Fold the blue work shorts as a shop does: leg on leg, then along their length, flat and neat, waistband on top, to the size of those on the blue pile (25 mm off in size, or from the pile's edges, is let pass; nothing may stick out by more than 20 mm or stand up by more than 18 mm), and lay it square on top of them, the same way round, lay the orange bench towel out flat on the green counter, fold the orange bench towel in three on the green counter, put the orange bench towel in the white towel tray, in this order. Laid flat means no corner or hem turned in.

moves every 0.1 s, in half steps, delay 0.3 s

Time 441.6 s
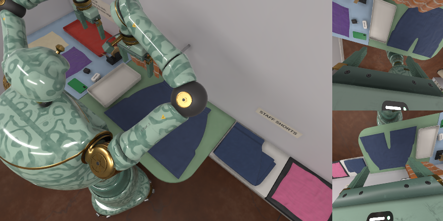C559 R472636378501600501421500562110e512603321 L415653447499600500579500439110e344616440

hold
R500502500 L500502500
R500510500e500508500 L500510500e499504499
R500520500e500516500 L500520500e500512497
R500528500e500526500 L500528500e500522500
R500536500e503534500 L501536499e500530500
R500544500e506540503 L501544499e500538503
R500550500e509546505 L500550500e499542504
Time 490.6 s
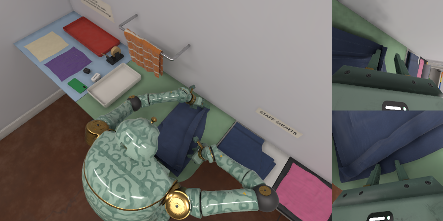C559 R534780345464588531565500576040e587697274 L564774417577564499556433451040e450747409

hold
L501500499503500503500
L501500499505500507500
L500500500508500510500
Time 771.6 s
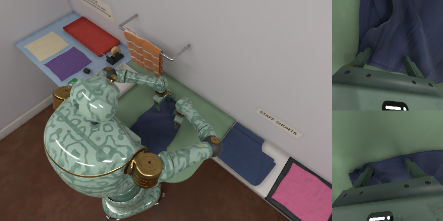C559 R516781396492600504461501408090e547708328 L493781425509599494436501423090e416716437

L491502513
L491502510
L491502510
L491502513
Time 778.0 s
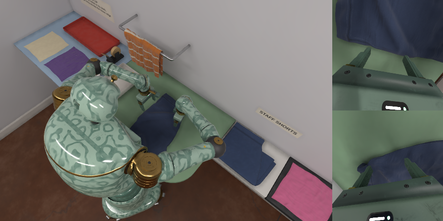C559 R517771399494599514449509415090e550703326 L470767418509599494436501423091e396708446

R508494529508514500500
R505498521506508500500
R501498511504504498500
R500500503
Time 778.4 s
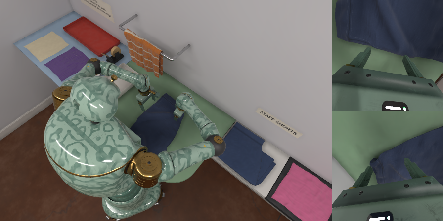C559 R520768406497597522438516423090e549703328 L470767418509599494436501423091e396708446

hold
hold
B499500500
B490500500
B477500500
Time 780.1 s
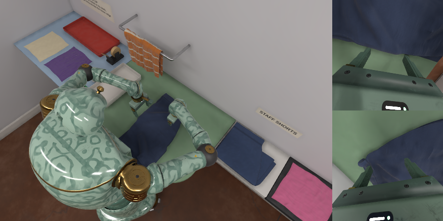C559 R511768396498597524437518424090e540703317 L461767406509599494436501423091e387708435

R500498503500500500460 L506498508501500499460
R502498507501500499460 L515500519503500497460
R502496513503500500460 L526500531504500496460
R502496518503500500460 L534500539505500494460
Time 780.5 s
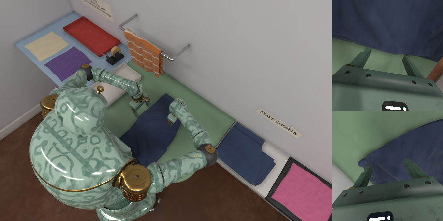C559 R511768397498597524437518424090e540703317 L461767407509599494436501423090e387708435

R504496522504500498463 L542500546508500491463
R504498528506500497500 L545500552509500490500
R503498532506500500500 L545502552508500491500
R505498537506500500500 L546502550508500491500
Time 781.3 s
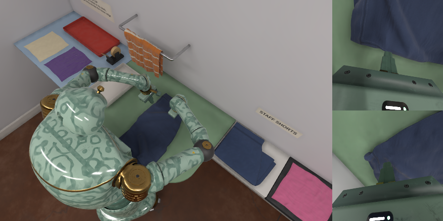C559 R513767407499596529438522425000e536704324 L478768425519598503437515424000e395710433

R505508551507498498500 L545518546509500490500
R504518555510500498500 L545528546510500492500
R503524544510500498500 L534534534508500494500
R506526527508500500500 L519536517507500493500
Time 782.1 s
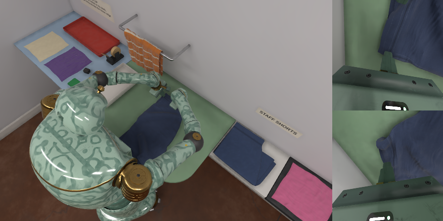C559 R515773425500592538439530427000e526709334 L494777442530594514439530427000e405715427

hold
hold
L499500499
L499502499
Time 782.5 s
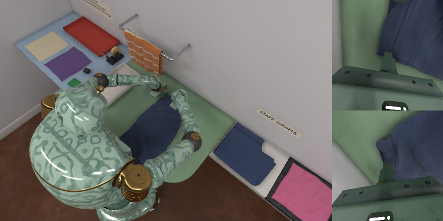C559 R515774426500592539439531427000e526710334 L494780442531594514439531427000e405716427

L499504499
L500506500
L500506500
L499506499
L499506499
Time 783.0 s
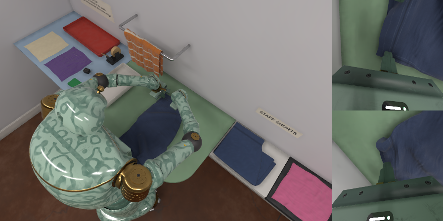C559 R515774426501592539439531427000e526710334 L494781442531594514439531427000e405717426

hold
L500508500
hold
R500500500
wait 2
R500504500
R503506500499500499500
R503510500
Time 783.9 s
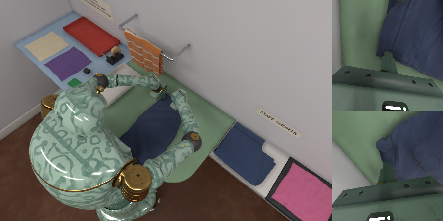C559 R515774426501592539439531427000e526710334 L494781442531594514439531427000e405717426

R504514501500500497500
R504518501498500496500
R504516501
R501512501499502499500
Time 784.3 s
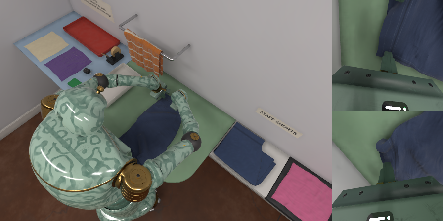C559 R516776426501593538439531427000e525711334 L494781442531594514439531427000e405717426

R501508501
R500506500
hold
hold
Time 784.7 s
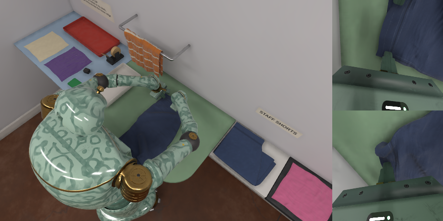C559 R516779426503593537439531427000e523712335 L494781442531594514439531427000e405717426

L499508499
hold
R503504500
R510504495
R517504491
R519504488
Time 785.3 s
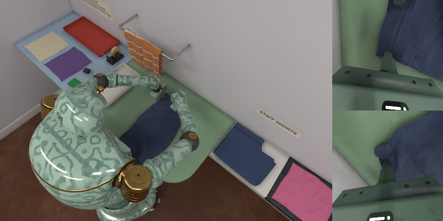C559 R516779426503593537439531427000e523712335 L494781442531594515439531427000e405717426

R521502486499500499500
R523502486
R523504486
R522502488
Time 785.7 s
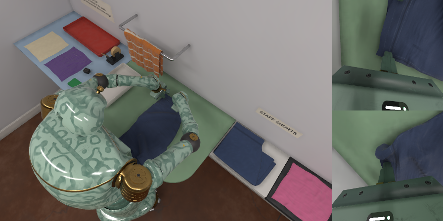C559 R519779424503593537439531427000e525712333 L494781442531594515439532427000e405717426

R522502488
R523504486
R521502486
R521502486
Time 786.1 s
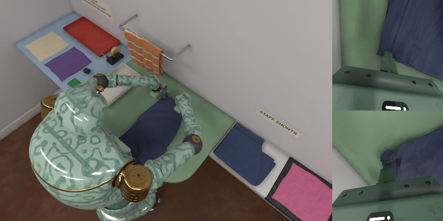C559 R523779422503593537439531427000e528712331 L494781442531594514439532427000e405717426

R521502489
R518500489
R519500488
R519502488
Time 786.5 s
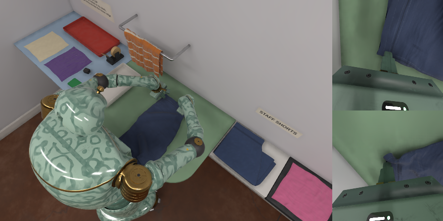C559 R528780419504593537439531427000e530712328 L494781442531594514439531427000e405717426

R517502491
R511502494
hold
hold
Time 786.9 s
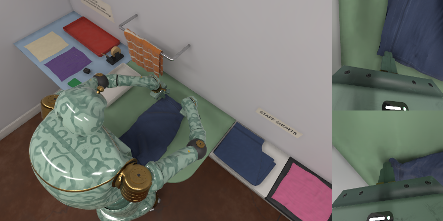C559 R532780417504593537439531427000e531712325 L494781442531594514439531427000e405717426

hold
R504490496
R509478490
R504468487497500503500
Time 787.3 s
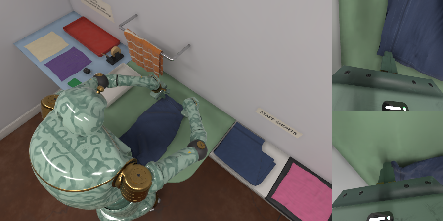C559 R533780416504593536439531427000e532712325 L494781442531594514439531427000e405717426

R491462483493500505500
R466458472489500506500
R443458459485500508500
R433468455485500508500
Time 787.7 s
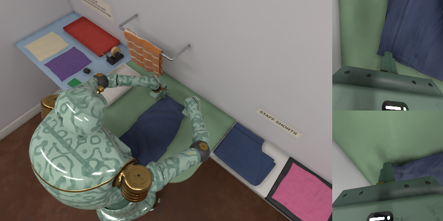C559 R534775414503594535439529427000e534710323 L494781442531594514439531427000e405717426

R432482459486500506500
R429494465487500505500
R428500472490500505500
R423502478492500506500
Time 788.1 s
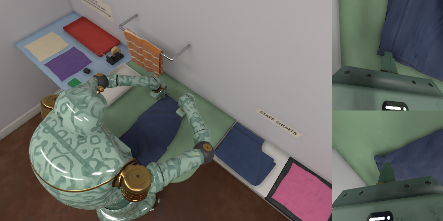C559 R520767404498597525437518424000e538705320 L494781442531594514439531427000e405717426

R420502481493500505500
R417502484492500503500
R416502486492500503500
R416502491493500505500
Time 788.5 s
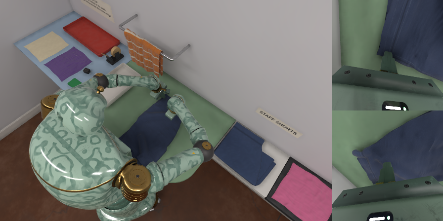C559 R503767399495598520436512424000e536704323 L494781442531594514439531427000e405717426

R416504494493500505500
R416506497493500505500
R419506500493500505500
R425506502493500505500
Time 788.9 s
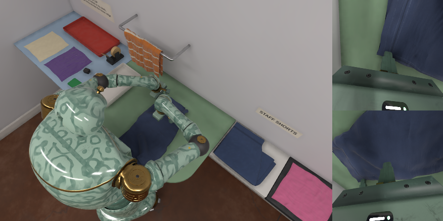C559 R485768397492599515436506423000e531705330 L494781442531594515439531427000e405717426

R431508505494500503500
R441516508496498502500
R452524511
R468524509
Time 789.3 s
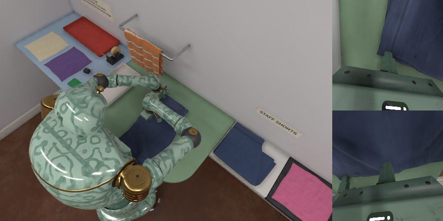C559 R468769398489599510436501423000e523706339 L494781442531594514439531427000e405717426

R479520505
R489512503
hold
hold
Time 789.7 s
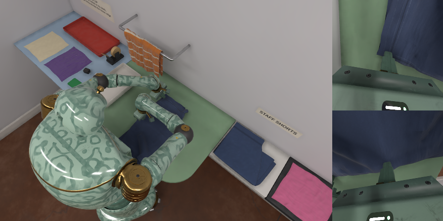C559 R460774399489599509436500423000e516709343 L494781442531594514439531427000e405717426

hold
R499504501
R497506500499502499500
R496510502497500497500
R496514502497500494500
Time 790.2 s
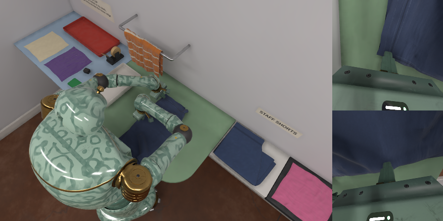C559 R459775400489599509436500423000e516710343 L494781442531594514439531427000e405717426

R496516502497500494500
R494516503496500496500
R496512502496500496500
R497508500
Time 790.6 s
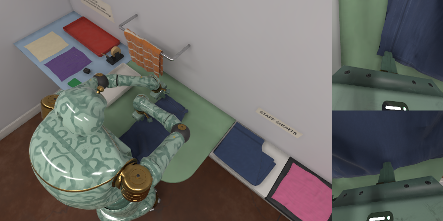C559 R458778400492599507436500423000e513711345 L494781442531594514439531427000e405717426

R499504501
hold
hold
hold
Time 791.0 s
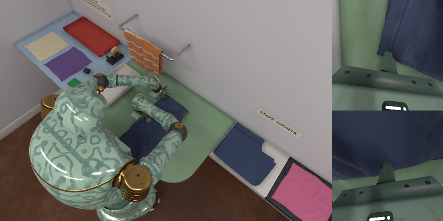C559 R457780400494600505436500423000e511711346 L494781442531594514439531427000e405717426

hold
R501500501
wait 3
R500502500
R500504500
R498506496
R491504489
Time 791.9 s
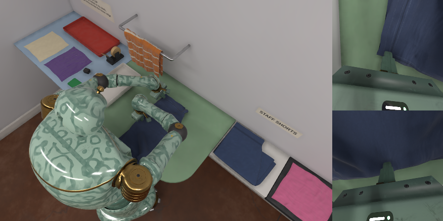C559 R458780400494600505436500423000e511711346 L494781442531594514439531427000e405717426

R486504482
R485504478499500499500
R485502478
R482502478
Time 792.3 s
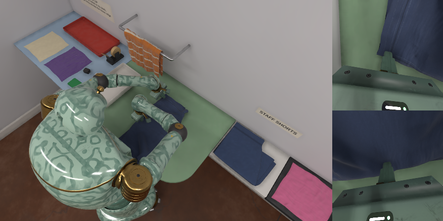C559 R456780399494600505436500423000e511712346 L494781442531594514439531427000e405717426

R482504478
R485502478
R483502477
R482504478
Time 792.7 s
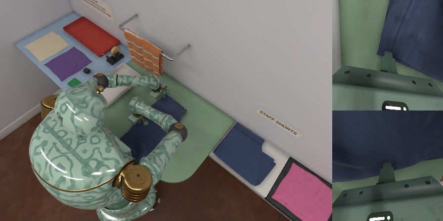C559 R453781395495600505436501423000e511712346 L494781442531594514439531427000e405717426

R482502478
R483502477
R483504477
R482502478
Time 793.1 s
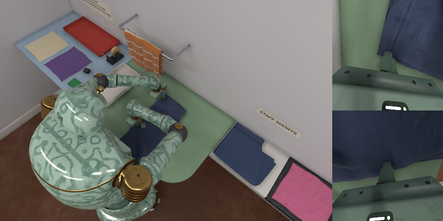C559 R450781391495600505436501423000e511712346 L494781442531594514439531427000e405717426

R485502484
R492502490
hold
hold
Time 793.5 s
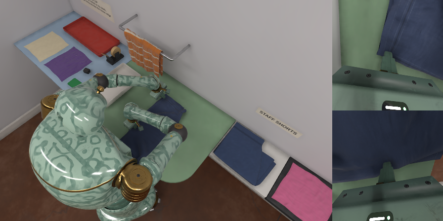C559 R447780386495600505436501423000e510712346 L494781442531594514439531427000e405717426

R499494499 L499502501
R499486499 L500494500
R500482500 L500486500
R500482500 L499480499
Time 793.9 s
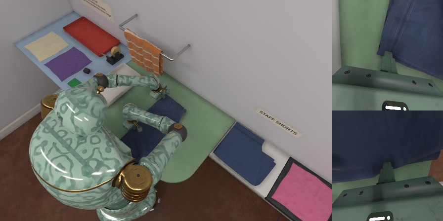C559 R446780386494600505436500423000e511712346 L494781442531594514439531427000e405717426

R499480499 L499478499
R499482499 L500482500
R500488500 L500488500
hold
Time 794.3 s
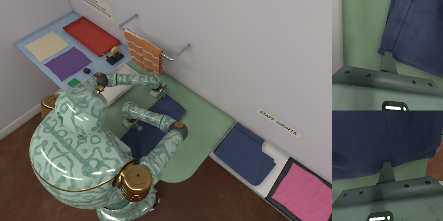C559 R446776386494600505436500423000e511709347 L494777442531594514439531427000e404715427

hold
hold
R508498488 L490496493499500501500
R516494477499500501500 L481492485497500503500
R527490465496500504500 L471486476496500504500
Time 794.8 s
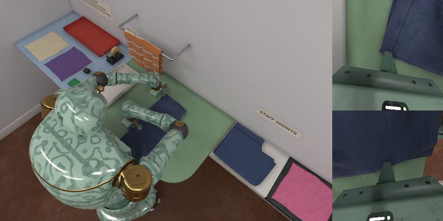C559 R446775386494600505436500423000e512708347 L494776442531594514439531427000e404715428

R535488453493500505500 L462482468495500506500
R541486446493500505500 L456480460493500507500
R544486440493500505500 L450478454493500507500
R544488437492500506500 L449480449490500508500
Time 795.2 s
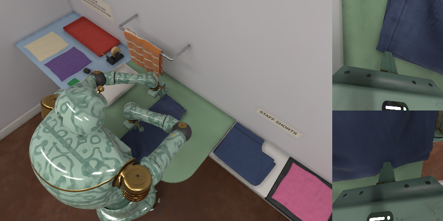C559 R451773380492600503436497423000e519707342 L489774438528595512439528426000e399714430

R542490439492500506500 L449484446489500509500
R540492441490500505500e541500446 L452488443491500510500
R536496443492500503500e537502447 L455492440492500509500
R533500443493500505500 L456498438492500509500
